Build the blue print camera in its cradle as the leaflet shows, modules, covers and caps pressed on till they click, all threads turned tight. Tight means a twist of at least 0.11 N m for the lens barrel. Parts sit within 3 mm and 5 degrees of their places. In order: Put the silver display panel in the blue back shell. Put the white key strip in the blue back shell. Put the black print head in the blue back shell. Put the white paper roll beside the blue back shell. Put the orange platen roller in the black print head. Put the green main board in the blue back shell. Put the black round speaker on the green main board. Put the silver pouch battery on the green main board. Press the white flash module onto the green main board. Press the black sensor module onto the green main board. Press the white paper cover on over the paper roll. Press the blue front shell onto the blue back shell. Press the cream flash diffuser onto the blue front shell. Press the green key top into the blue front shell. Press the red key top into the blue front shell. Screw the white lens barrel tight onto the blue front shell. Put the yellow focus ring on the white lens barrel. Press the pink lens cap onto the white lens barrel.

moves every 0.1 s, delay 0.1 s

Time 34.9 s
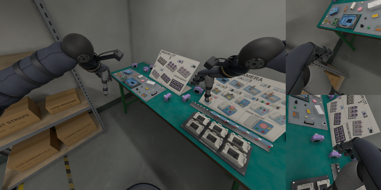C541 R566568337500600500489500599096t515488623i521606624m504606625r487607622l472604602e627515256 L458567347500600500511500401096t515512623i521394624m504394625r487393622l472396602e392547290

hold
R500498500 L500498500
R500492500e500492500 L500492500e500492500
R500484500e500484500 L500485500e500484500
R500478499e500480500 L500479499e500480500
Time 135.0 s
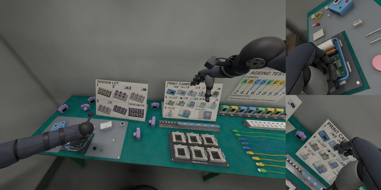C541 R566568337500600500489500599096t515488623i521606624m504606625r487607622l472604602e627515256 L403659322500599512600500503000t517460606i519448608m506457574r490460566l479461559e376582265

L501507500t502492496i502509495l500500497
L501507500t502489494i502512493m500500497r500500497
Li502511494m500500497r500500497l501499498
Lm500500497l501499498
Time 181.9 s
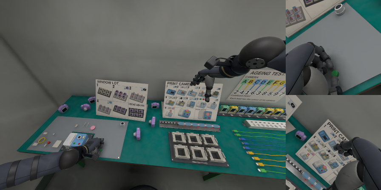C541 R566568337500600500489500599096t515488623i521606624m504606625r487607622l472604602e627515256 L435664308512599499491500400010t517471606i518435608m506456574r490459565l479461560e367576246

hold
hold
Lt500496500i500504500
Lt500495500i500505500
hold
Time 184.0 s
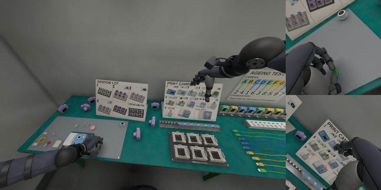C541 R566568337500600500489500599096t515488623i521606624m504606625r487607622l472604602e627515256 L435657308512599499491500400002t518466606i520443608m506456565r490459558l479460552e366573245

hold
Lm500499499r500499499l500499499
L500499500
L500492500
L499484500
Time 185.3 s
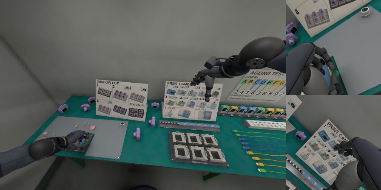C541 R566568337500600500489500599096t515488623i521606624m504606625r487607622l472604602e627515256 L413647311512599499491500400003t518466606i520443608m506455563r490458556l478458551e363562229

L461503506
L473505504
L485507502500500501500
L495508501
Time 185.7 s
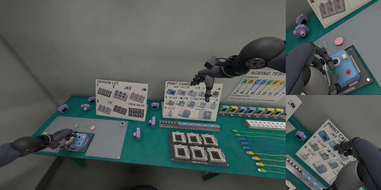C541 R566568337500600500489500599096t515488623i521606624m504606625r487607622l472604602e627515256 L395648314513599499492500400003t518466606i520443608m506455563r490458556l478458551e362560225

L499505500
hold
hold
hold
L501503500
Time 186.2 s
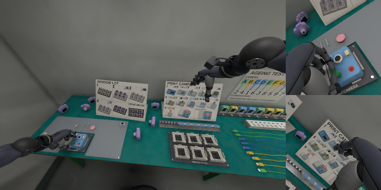C541 R566568337500600500489500599096t515488623i521606624m504606625r487607622l472604602e627515256 L393650314512599499492500400003t518466606i520443608m506455563r490458556l478458551e362560226

L501506500
L501507500
L500507500
L500506500
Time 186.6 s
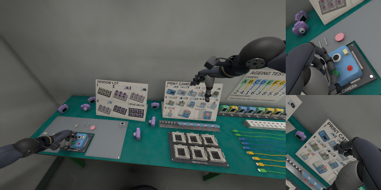C541 R566568337500600500489500599096t515488623i521606624m504606625r487607622l472604602e627515256 L394652314512599499492500400003t518466606i520443608m506455563r490458556l478458551e362561227

L500505500
L500506499
L500508499
hold
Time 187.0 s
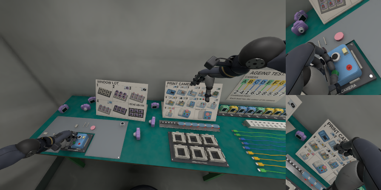C541 R566568337500600500489500599096t515488623i521606624m504606625r487607622l472604602e627515256 L394654315512599500492501400003t518466606i520442608m506455563r490458556l478458551e362562229

hold
L500506500
hold
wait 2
L500504500
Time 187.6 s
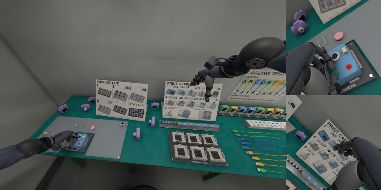C541 R566568337500600500489500599096t515488623i521606624m504606625r487607622l472604602e627515256 L393654315512599500492501400003t518466606i520442607m506455563r490458556l478458551e362562229

L500501500t501493497i500507497
Lt501498499i500503499
L500500500t500501500i500499500
Lt500503501i500498500
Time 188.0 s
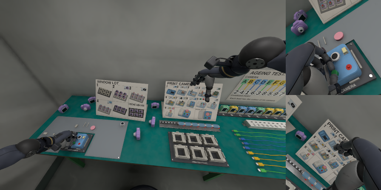C541 R566568337500600500489500599096t515488623i521606624m504606625r487607622l472604602e627515256 L394654314512599499492500400003t518466606i519442608m506455563r490458556l478458551e362561228

L499499499t500503500i500497500
L500496499t500502500i500496500m500501503r500501502l500501501
L500492500i499497500m500501507r500503503l501503503
L500492500m500502507r500502506l501502505
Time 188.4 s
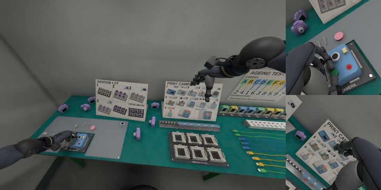C541 R566568337500600500489500599096t515488623i521606624m504606625r487607622l472604602e627515256 L394653314512599499492500400007t518469606i519438608m506456564r490458557l478459551e362561228

L500494500t500502500i499498500m500501507r500501504
L499495500i499498500m500500505r500500503
L496494501500498500500r500500502l500499503
L488494501500494500500r500500502
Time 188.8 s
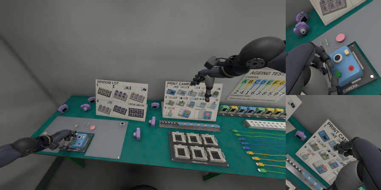C541 R566568337500600500489500599096t515488623i521606624m504606625r487607622l472604602e627515256 L393650314512599499493500400009t518471606i518436608m506457573r490460562l479461556e362560226

L479496501500490500500r500500502l500500503
L467499502500485500500m500500501r500500502
L457500504500481500500r500500502
L451500505500478500500
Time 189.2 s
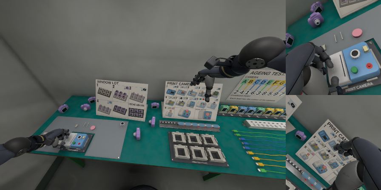C541 R566568337500600500489500599096t515488623i521606624m504606625r487607622l472604602e627515256 L382649315512599501511500401010t518471606i518435608m506457574r490460565l479461559e362559224

L449500505500476500500
L449500504500476500500
L450500504500477501500
L457501504500480501500
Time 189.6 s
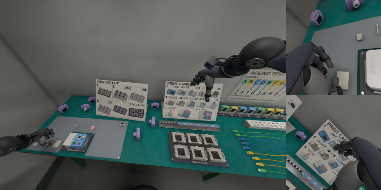C541 R566568337500600500489500599096t515488623i521606624m504606625r487607622l472604602e627515256 L359649317512599505546500411010t518471606i518435608m506457574r490460566l479461559e362559224

L466503503500484501500
L478509502500489500500
L487515501500494500500e500504512
L495517501e499502512
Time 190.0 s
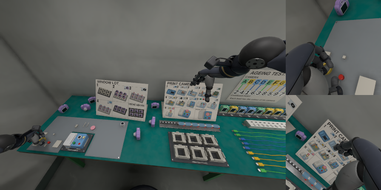C541 R566568337500600500489500599096t515488623i521606624m504606625r487607622l472604602e627515256 L346652318510599508564499423010t518471606i518435608m506457574r490460566l479461559e362561227

L499514501500499501500
L500508500
hold
L500500500
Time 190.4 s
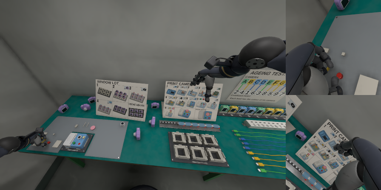C541 R566568337500600500489500599096t515488623i521606624m504606625r487607622l472604602e627515256 L345657318509599508565500424010t518471606i518435608m506457574r490460566l479461559e363562231

hold
L500501500
L499508501
L499515502
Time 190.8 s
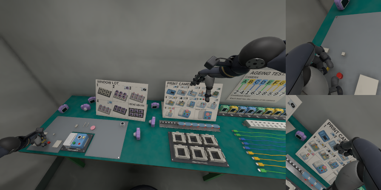C541 R566568337500600500489500599096t515488623i521606624m504606625r487607622l472604602e627515256 L345657318509599508565500424010t518471606i518435608m506457574r490460566l479461559e363562231

L499516501
L499512500
L500507500
L500503500
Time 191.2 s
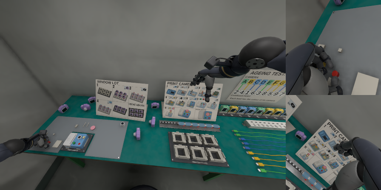C541 R566568337500600500489500599096t515488623i521606624m504606625r487607622l472604602e627515256 L345664319509599508565500424010t518471606i518435608m506457574r490460566l479461559e363564234

hold
L500501500
Lt500496500i501504500
Lt500495500i501505500
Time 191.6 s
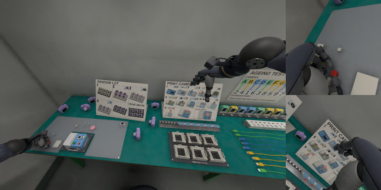C541 R566568337500600500489500599096t515488623i521606624m504606625r487607622l472604602e627515256 L344664319509599508565500424010t518471606i518435608m506457574r490460566l479461559e363565235

hold
Li500505500
Li500505500
Lt500499500i500505500
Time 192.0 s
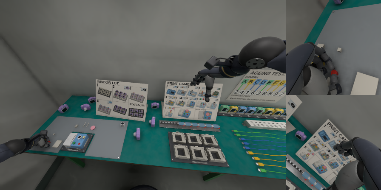C541 R566568337500600500489500599096t515488623i521606624m504606625r487607622l472604602e627515256 L344664319509599508565500424002t518466606i518441608m506457574r490460566l479461559e363565235

Lt500500499i500501499
Lt501496497i501504497m500500497r500499498l500500498
Lt501492496i502507495r500500497
Lt501492496m500500497l501500497
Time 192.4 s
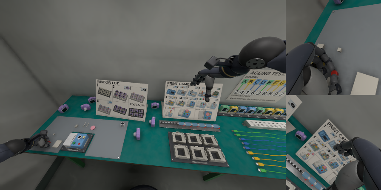C541 R566568337500600500489500599096t515488623i521606624m504606625r487607622l472604602e627515256 L344664319509599508565500424002t518467606i518442608m507457573r490459565l478461558e363565235

Lt500491496i501510495m500500497r500500497
L500498500i501510495m500500497r500500497l501499498
L500496500m500500497l500500498
L500492500t501490495m500500497r500500497l500500498
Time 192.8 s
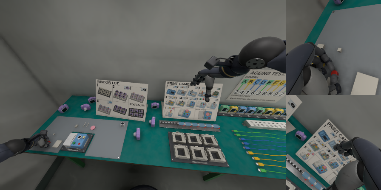C541 R566568337500600500489500599096t515488623i521606624m504606625r487607622l472604602e627515256 L345664319509599508565500424002t518466606i518442608m507457569r491460561l479460555e363565235

L500488500
L500485500m500500497r499499497l500499498
L501485500
L500490499m500500497l500499498
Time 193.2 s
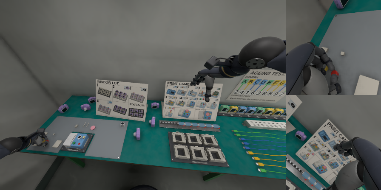C541 R566568337500600500489500599096t515488623i521606624m504606625r487607622l472604602e627515256 L344658319509599508565500424002t518466606i518442608m507456566r490459558l479460553e363563233

hold
Lm500499498r500499499l500499499
hold
L500499500
L501492500m500499500r500499499l500500499
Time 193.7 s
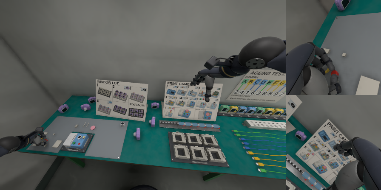C541 R566568337500600500489500599096t515488623i521606624m504606625r487607622l472604602e627515256 L345657319509599508565500424002t518466606i518442608m507456563r490458557l478458551e363562231

L501484500
L505478499
L511477499
L520485498
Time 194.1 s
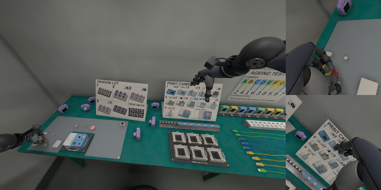C541 R566568337500600500489500599096t515488623i521606624m504606625r487607622l472604602e627515256 L346649319509599508565500424003t518466606i518442608m507455563r490458556l478458551e362560228

L530494497
L540499496
L547500496
L550500495
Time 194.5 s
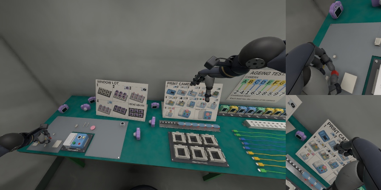C541 R566568337500600500489500599096t515488623i521606624m504606625r487607622l472604602e627515256 L361646317509599508565500424003t518466606i518442608m507455563r490458556l478458551e362559225

L550500495
L550500495
L549501495
L546501495
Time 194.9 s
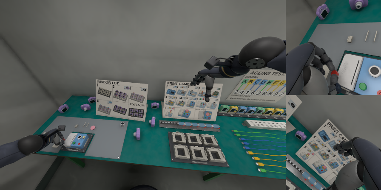C541 R566568337500600500489500599096t515488623i521606624m504606625r487607622l472604602e627515256 L383646315509599508565500424003t518466606i518442608m507455563r490458556l478458551e362560227

L541501495e501506518
L532503497e501504518
L523507499500501500500
L513509499
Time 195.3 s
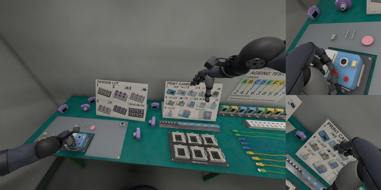C541 R566568337500600500489500599096t515488623i521606624m504606625r487607622l472604602e627515256 L399647313509599508565500424003t518466606i518442608m507455563r490458556l478458551e363563235

L505509499
L501506499
hold
hold
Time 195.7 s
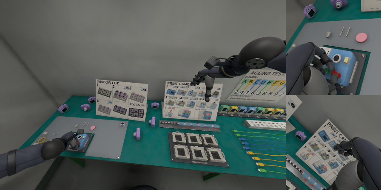C541 R566568337500600500489500599096t515488623i521606624m504606625r487607622l472604602e627515256 L402650313509599508564500423003t518466606i518442608m507455563r490458556l478458551e364565238

L500502501
L500505501
L500507500
L500507500
L500506500
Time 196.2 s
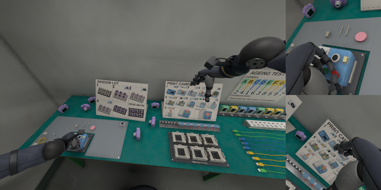C541 R566568337500600500489500599096t515488623i521606624m504606625r487607622l472604602e627515256 L402652313509599508564500423003t518466606i518442608m507455563r490458556l478458551e364566239

L500505500
L500506500
L500508500
hold
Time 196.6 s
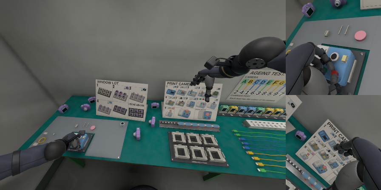C541 R566568337500600500489500599096t515488623i521606624m504606625r487607622l472604602e626515256 L402654314509599508564501423003t518466606i518442608m507455563r490458556l478458551e364567240

hold
hold
L500504500
L500502500t500493497i501508496
L500501501t500498499i500503499
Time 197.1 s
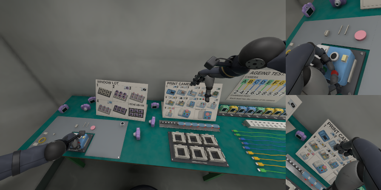C541 R566568337500600500489500599096t515488623i521606624m504606625r487607622l472604602e627515256 L402654313509599508564501423003t518466606i518442608m507455563r490458556l478458551e364567240

L500500501t500501500i500499500
Lt500502500i500498500
L500499500t500504501i499496500
L499496499t500503500
L499491499t500501500i500497500m500501505r500500503l501501504
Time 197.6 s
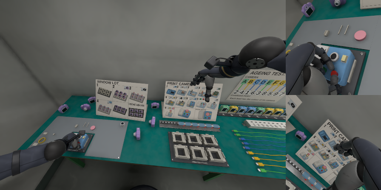C541 R566568337500600500489500599096t515488623i521606624m504606625r487607622l472604602e627515256 L402654313509599508564500423006t518468606i518440608m507455563r490458556l478458551e364567240

L500485500i500498500m500501506r500501503l500501503
L500481500m500500506r500502507l501502506
L500488500m500500506r500501504l500501503
L500496500m500501505
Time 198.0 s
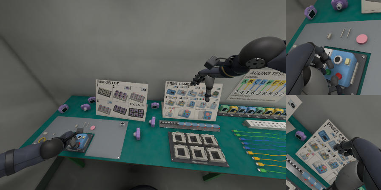C541 R566568337500600500489500599096t515488623i521606624m504606625r487607622l472604602e627515256 L402648313509599508564500423008t518469606i518437608m507456569r490459560l478460554e363564237

Lr500500502l500500502
Lm500500502
Lr500500502
Lt500503505i499496506m499500505r500501501l501500501
Lt500514514i498483515m498496523r500501501
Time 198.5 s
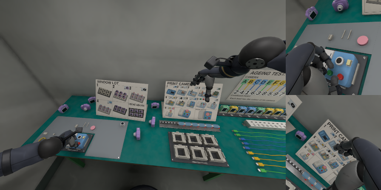C541 R566568337500600500489500599096t515488623i521606624m504606625r487607622l472604602e627515256 L402647313509599508564500423008t518469606i518437608m507456574r490459564l478461558e363564237

Lt501527518i500469517m497475543r500501501
Lt499535512i506467510m500451545r500500501l500500501
L501500500t499529503i504478501m501442528r500500501
Lt497517499i506489498m501462509
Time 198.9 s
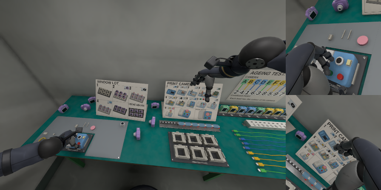C541 R566568337500600500489500599096t515488623i521606624m504606625r487607622l472604602e627515256 L402647313509599508564500423059t518495624i518405626m505436617r490460565l479461559e363564237

L500500500t498508499m501480500
hold
Lt500499500i501499500m501500500
L501497501t500491502i500508501m500511500
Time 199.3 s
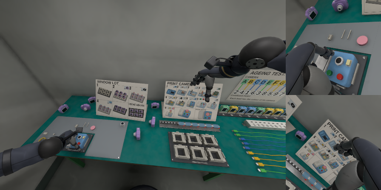C541 R566568337500600500489500599096t515488623i521606624m504606625r487607622l472604602e627515256 L402647313509599508564500423096t515512623i524397625m506395625r490460566l478461559e363564237

L502493501500499500500t500485502i500511501m500512500
L507492504500498500500t500486501i500511500m500511500
L514494509500496501500i500508499m500512500
L524497516499494501500i500509500m500512500
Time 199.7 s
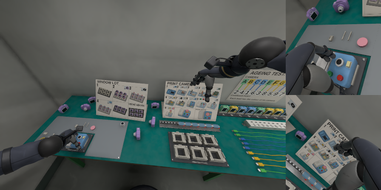C541 R566568337500600500489500599096t515488623i521606624m504606625r487607622l472604602e627515256 L403644314509599508565500424078t515500626i524407626m506406625r490460566l478461559e363564238

L534499522498492501500t500498498i500510500m500512500e515513552
L540500526498490502500t500491500i500511500m500512500e523516561
L543500528498490502500t500489500i500511500m500505500e531517562
L544500528498489502500t500489500i500505500m500505500e536516559
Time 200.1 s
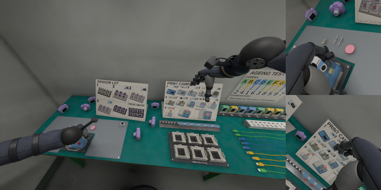C541 R566568337500600500489500599096t515488623i521606624m504606625r487607622l472604602e627515256 L417644323506600507574500433059t515493625i524419626m506421626r490460566l478461559e370570258

L544500528498489502500t500495500i500501500m500501500e541515555
L545500529498489501500t500497499i500504499m500505499e546514550
L545499529498489501500t500498500i500502500m500502500e548512544
L545499528498489502500i500502500m500501500e551511539
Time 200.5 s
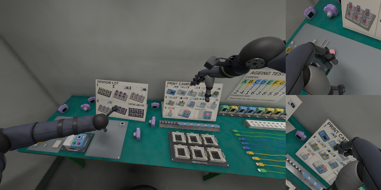C541 R566568337500600500489500599096t515488623i521606624m504606625r487607622l472604602e627515256 L436644336503600505584500446044t515484625i524425626m506426625r490460566l478461559e387577283

L544500528498490502500t500491499i500504499m500504499r500499499l500500499e553509534
L539500525498491501500t500497500i500500499m500499500r500499500l501500500e548506526
L532500520499492500500i500499500m500499500r500500501e541504519
L523505514500494500500r500500501l500500501
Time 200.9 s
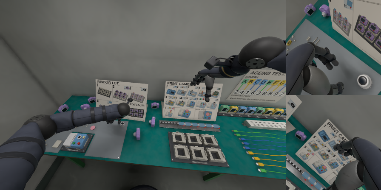C541 R566568337500600500489500599096t515488623i521606624m504606625r487607622l472604602e627515256 L455644348500600501592500460034t515477624i524429625m506429625r490460565l479461559e410581298

L514512509500497500500
L506516504500499500500
L501515501
L500510500
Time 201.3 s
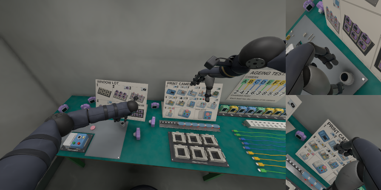C541 R566568337500600500489500599096t515488623i521606624m504606625r487607622l472604602e627515256 L462648352500600500594500466038t515479624i524426625m506427625r490460566l478461560e420583301

L500504500
hold
hold
L500501500
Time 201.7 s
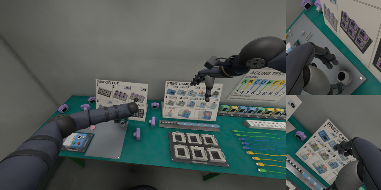C541 R566568337500600500489500599096t515488623i521606624m504606625r487607622l472604602e627515256 L463651352500600500594500466038t515479624i524426625m506427625r490460566l478461560e421585301

L499505500
L499510500
L500512500
L500512500
